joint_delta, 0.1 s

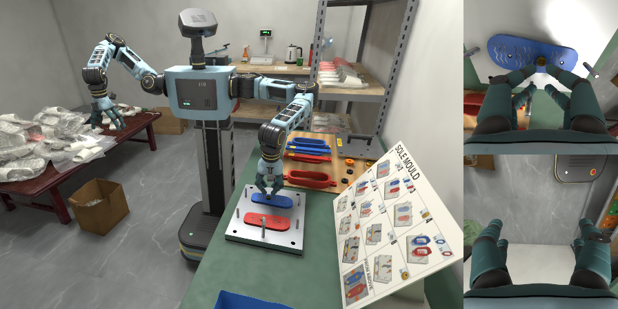R joints 25 132 -22 135 -56 71 112, 302 -360 198, 0 0 -100, 0 100 0, 112, tips 19 -66 131, 19 66 131, -19 66 131, -19 -66 131. L joints 94 70 -103 95 -87 86 -60, 452 378 66, -11 -1 -99, 8 -100 0, 13, tips 19 15 131, 19 -14 131, -19 -14 131, -19 14 131. Torso joints 684. Base. Camera 1185 431 603, -85 -22 -48, -23 97 -3

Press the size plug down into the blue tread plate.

R500500500500500499500500 L498501500499502499497491t500495500i500506500m500505500r500495500 B500500500
